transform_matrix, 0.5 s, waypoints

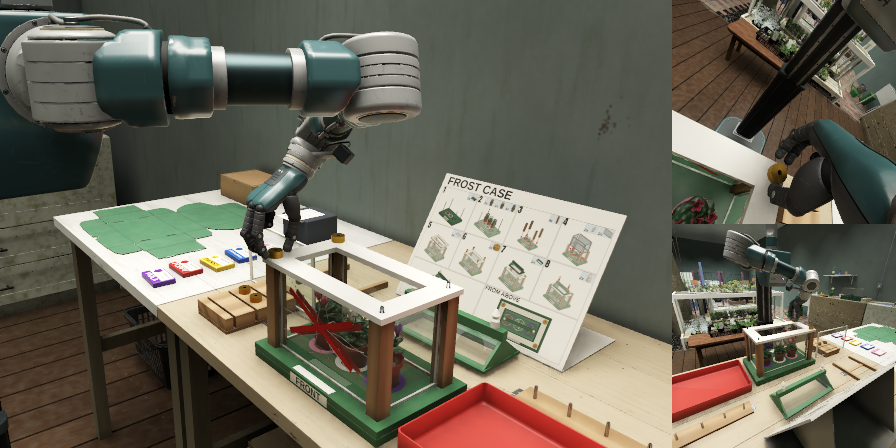R 394 -35 214, 1 0 -100, -99 11 -1, 31, tips 15 23 124, 24 70 125, 7 70 125, -10 41 66, -22 39 59. Base. Camera -129 -849 565, 60 74 -30, 78 -63 1
matrix: -0.114 -0.993 0.008 0.394 -0.993 0.114 -0.005 -0.035 0.004 -0.008 -1.000 0.214; gripper: 0.031; thumb: 0.015 0.023 0.124; index: 0.024 0.070 0.125; middle: 0.007 0.070 0.125; ring: -0.010 0.041 0.066; little: -0.022 0.039 0.059
base: 0.000 0.000 0.000

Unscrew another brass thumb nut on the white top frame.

matrix: -0.937 -0.350 0.014 0.394 -0.350 0.937 -0.005 -0.036 -0.012 -0.009 -1.000 0.213; gripper: 0.028; thumb: 0.015 0.027 0.124; index: 0.024 0.068 0.125; middle: 0.007 0.069 0.124; little: -0.021 0.039 0.059
